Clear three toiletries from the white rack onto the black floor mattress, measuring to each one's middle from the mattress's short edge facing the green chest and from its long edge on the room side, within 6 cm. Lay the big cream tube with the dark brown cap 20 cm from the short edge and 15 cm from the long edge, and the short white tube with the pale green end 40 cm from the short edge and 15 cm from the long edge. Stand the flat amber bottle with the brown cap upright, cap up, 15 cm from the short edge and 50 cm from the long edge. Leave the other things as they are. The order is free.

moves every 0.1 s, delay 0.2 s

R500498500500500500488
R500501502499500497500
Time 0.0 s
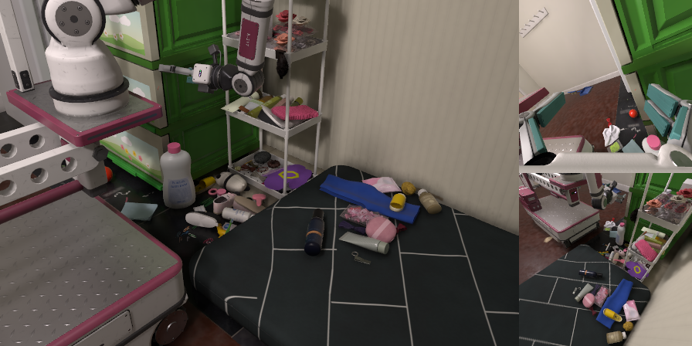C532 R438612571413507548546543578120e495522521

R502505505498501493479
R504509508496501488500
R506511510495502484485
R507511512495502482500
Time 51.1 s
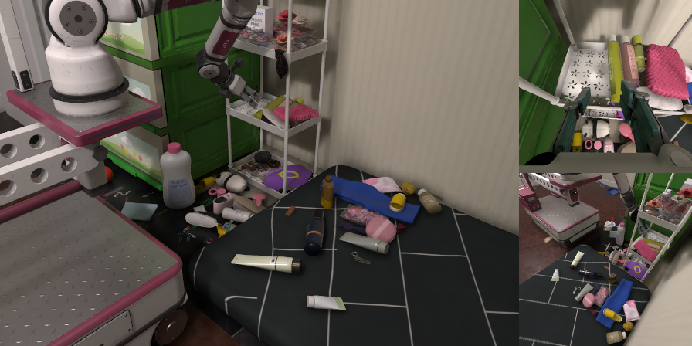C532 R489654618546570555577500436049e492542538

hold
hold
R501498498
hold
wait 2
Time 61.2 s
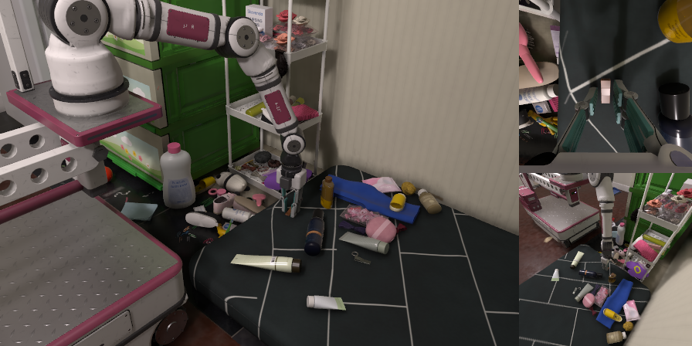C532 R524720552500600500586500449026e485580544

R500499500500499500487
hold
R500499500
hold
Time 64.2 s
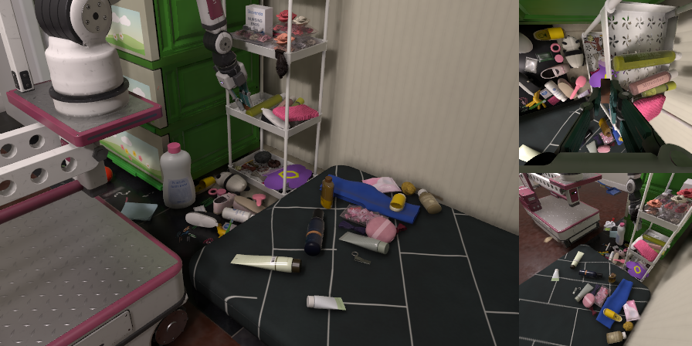C532 R486652609528592527569461561014e452512568

R504501513501498499500
hold
hold
hold
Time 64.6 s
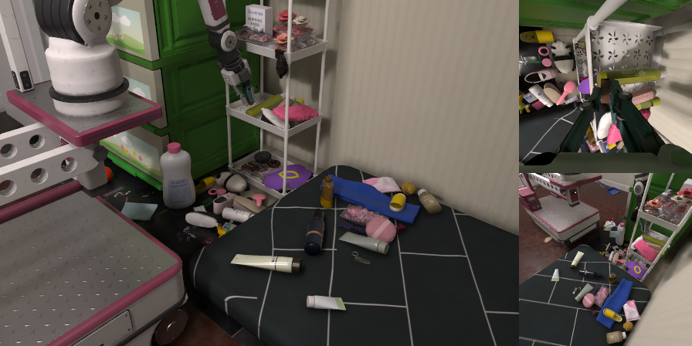C532 R489653619529591529564459565014e448517572

R501506506
R501515511
R500517509
R501511504
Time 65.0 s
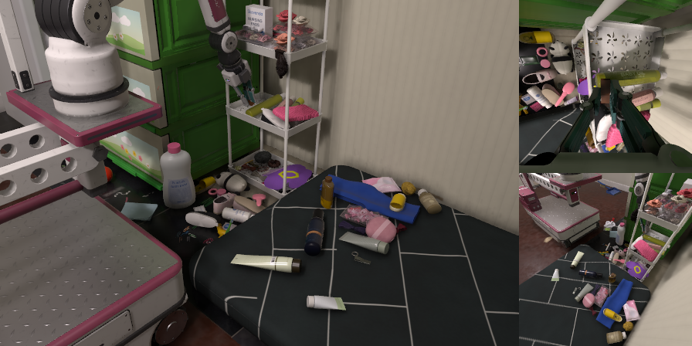C532 R489656621528591529564459565014e449519573

R501505501
hold
hold
hold
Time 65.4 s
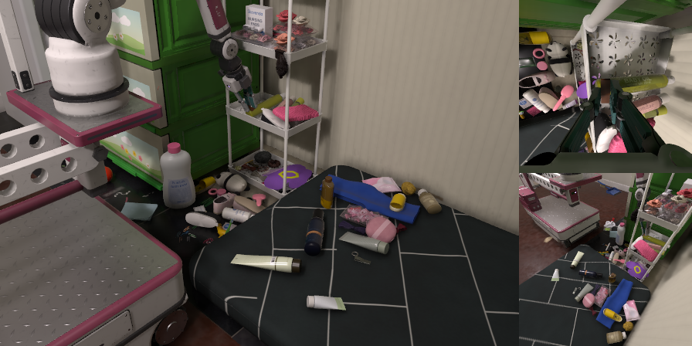C532 R489661623529591529564459565014e449525575

R500499500500500500510
R500499500500500500506
hold
hold
hold
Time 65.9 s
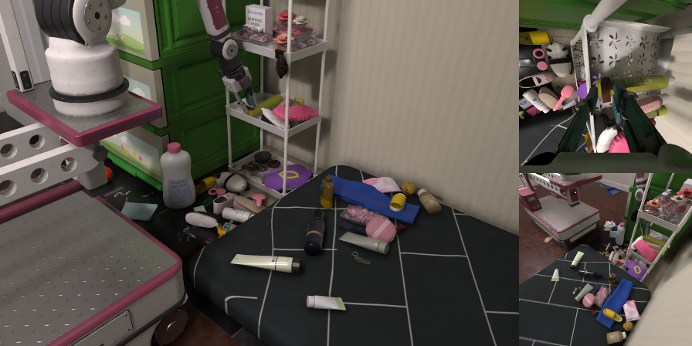C532 R489661623529591529564459565022e449525575

hold
R497489497
R494481493
R492478490
R490481487500500500514
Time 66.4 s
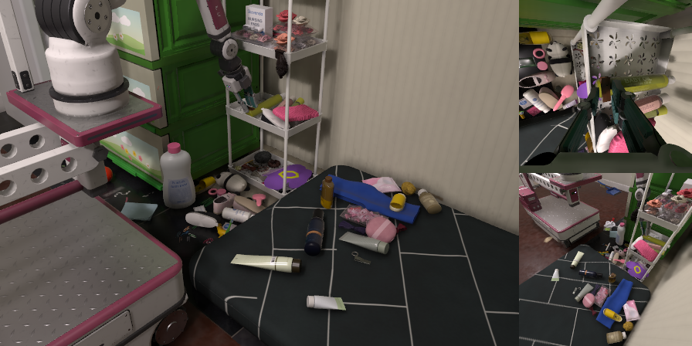C532 R489660622529591529564459565021e448524575

R485484479
R480488471499500501540
R477489465499500502533
R476489462498500502540e499480490
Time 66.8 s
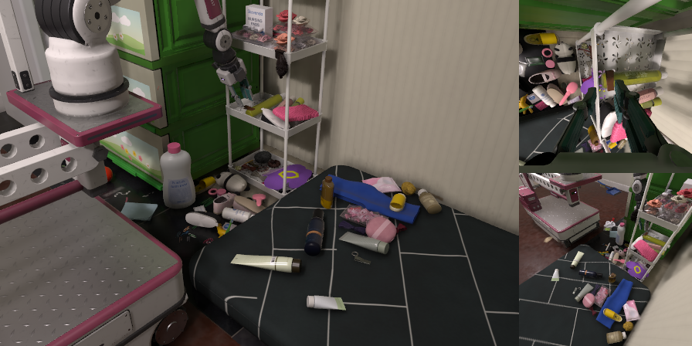C532 R484652616529591529564459565035e447514572

R476490462497500502536e496482492
R478491465497500503538e499484491
R483492472e501488491
R489494481498501502500
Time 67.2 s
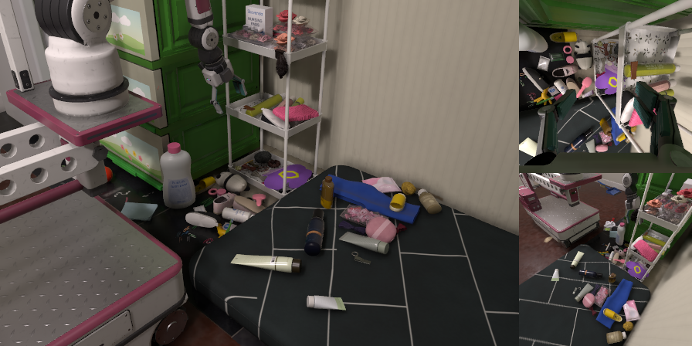C532 R474648600527593527565462566102e447505567

R494496490
hold
hold
hold
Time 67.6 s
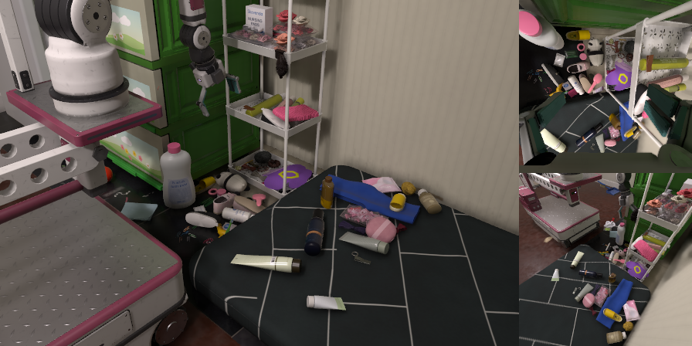C532 R469646591524594524566466567120e447501564

hold
hold
hold
hold
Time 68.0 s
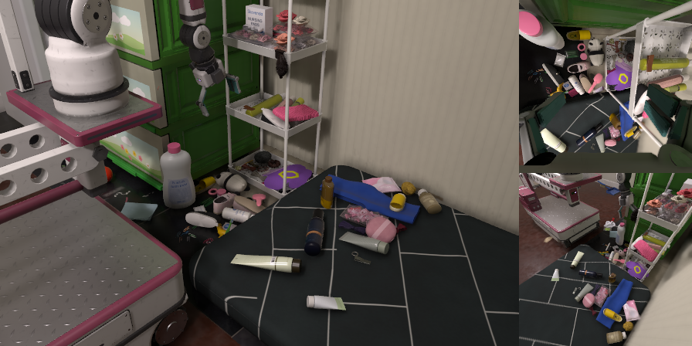C532 R469646591524594524566466567120e447501564

hold
hold
hold
hold
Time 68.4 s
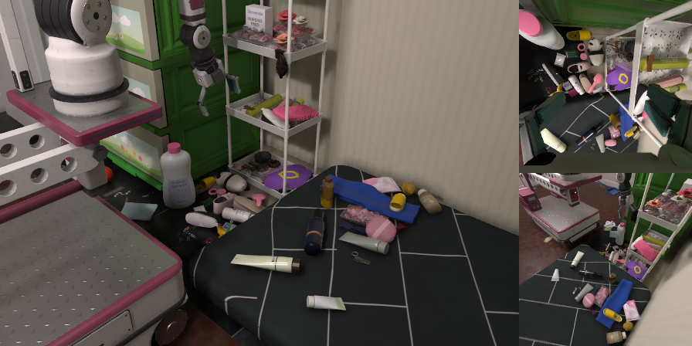C532 R469646591524594524566466567120e447501564

done
